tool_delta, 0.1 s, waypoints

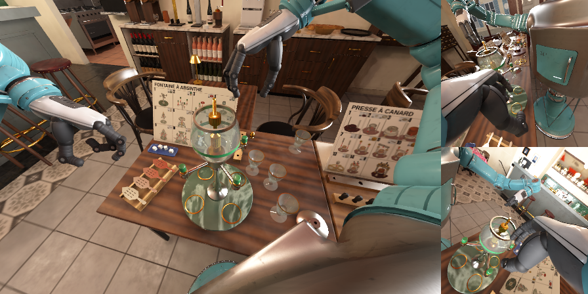R 65 158 311, -5 99 -15, -100 -5 -3, 46, tips 15 16 124, 23 77 125, 6 77 125. L -248 246 178, 10 88 -47, -98 -1 -21, 34, tips 15 -13 111, 16 -81 111, 6 -43 74. Base. Camera 573, 0 74 67, 100 0 0

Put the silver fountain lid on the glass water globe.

R483450557503510474499t500500500i500500500m500500499 L500499500501500500499t500500500i500500500m500500500 B500501500
